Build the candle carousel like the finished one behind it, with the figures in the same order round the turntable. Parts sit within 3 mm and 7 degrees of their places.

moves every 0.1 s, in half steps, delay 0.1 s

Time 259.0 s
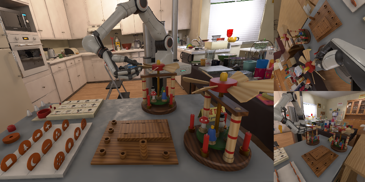C521 R498534425599512498489584447000t521555677i534574679m508576678r486560580l469560572e506447504

R499500510501508498500
hold
hold
hold
hold
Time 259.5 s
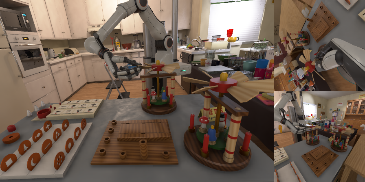C521 R498534426599511495487585448000t521555677i534574679m508576678r486560580l469560572e507445505

R504500501t501508497i499495498m500496498r500501499
Rt500503499i500498499m500499499
Rt500499500i500501500m500501500r500499500
Rt500499500i500502500r500499500
Rt500498500i499502500m500502500
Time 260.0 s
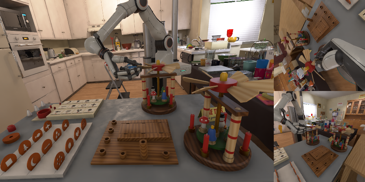C521 R498534426599512495488585448002t521554677i534575679m509577679r486560580l469560572e507445505

R499498502t500498500i500503500m500503500
R485498502t500495500i500507500m500506500r500500502l500499502
R468498504i500508500m500506500r500499505
R446498503l500498505
R438498504t500499500r500498509l501497508
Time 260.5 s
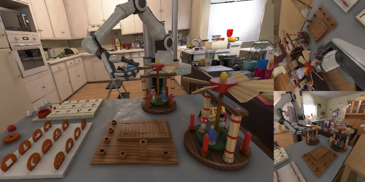C521 R491534427599512495487585448014t521548677i534584678m509584678r486559584l468558575e503449505

R459498504l501499505
Rr500499506l500501504
Rr500500503l501500502
Rr500500503
Rl501499502
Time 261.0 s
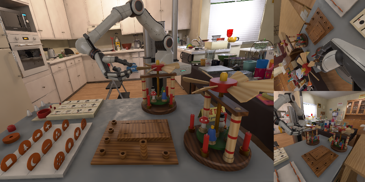C521 R486534427599512495488585448015t521548677i534585678m509585678r486557593l469557582e500451505

Ri500499500
R483498501t500496500i500504500m500504500l500499502
R451498502t500490500i500510500m500510500
R428500503t500485500i500515500m500515500
R425500503t500486500i500514500m500513500
R439498505498500499500l501500500
